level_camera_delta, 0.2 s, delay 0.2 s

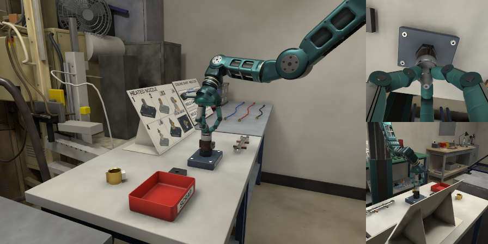R 91 234 859, 0 100 0, 69 0 73, 14, tips 0 -17 152, 13 8 152, -12 7 151. Base. Camera 369, 0 24 97, 100 0 0

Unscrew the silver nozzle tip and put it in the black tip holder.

R500500499499430499486t500512494i484491491m513492493 B500500500
